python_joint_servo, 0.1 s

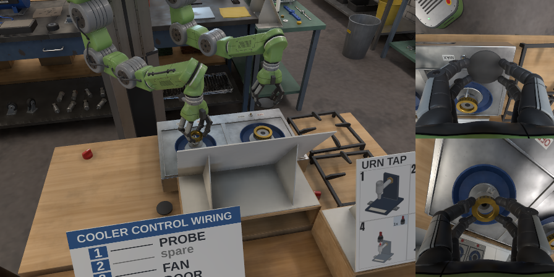R joints -14 -1 74 41 116 153 39, 529 -83 156, 0 -1 -100, -1 100 -1, 33, tips 19 -23 146, 18 26 146, -18 26 146, -18 -24 146. L joints 9 2 75 36 119 149 -10, 552 268 163, 0 -1 -100, 51 86 0, 49, tips 19 32 146, 18 -33 147, -18 -32 147, -18 35 146. Torso joints 711. Base. Camera 1208 -577 880, -58 47 -66, 64 77 -1
right.servo_j([-0.250, -0.019, 1.298, 0.719, 2.017, 2.667, 0.689])
right.gripper.move(0.033)
right.move_thumb(0.019, -0.023, 0.146)
right.move_index(0.018, 0.026, 0.146)
right.move_middle(-0.018, 0.026, 0.146)
right.move_ring(-0.018, -0.024, 0.146)
left.servo_j([0.151, 0.035, 1.316, 0.631, 2.083, 2.604, -0.176])
left.gripper.move(0.049)
left.move_thumb(0.019, 0.032, 0.146)
left.move_index(0.018, -0.033, 0.147)
left.move_middle(-0.018, -0.032, 0.147)
left.move_ring(-0.018, 0.035, 0.146)
torso.move(0.711)
base.move(0.000, 0.000, 0.000)

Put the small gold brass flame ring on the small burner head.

right.servo_j([-0.248, -0.021, 1.298, 0.727, 2.023, 2.665, 0.689])
right.gripper.move(0.018)
right.move_thumb(0.017, -0.006, 0.140)
right.move_index(0.021, 0.001, 0.137)
right.move_middle(-0.015, 0.001, 0.137)
right.move_ring(-0.015, 0.000, 0.137)
left.servo_j([0.152, 0.035, 1.319, 0.629, 2.082, 2.606, -0.178])
left.gripper.move(0.034)
left.move_thumb(0.018, 0.016, 0.142)
left.move_index(0.018, -0.007, 0.139)
left.move_middle(-0.018, -0.007, 0.139)
left.move_ring(-0.018, 0.008, 0.139)
